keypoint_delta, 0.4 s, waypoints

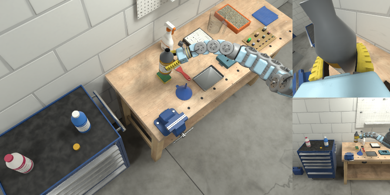R 100 1185 838, -90 41 -14, -16 0 99, 73. Base. Camera 1396, -1 89 45, 100 1 0

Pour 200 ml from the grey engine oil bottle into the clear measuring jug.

R500499500498500509501500490 B418429466
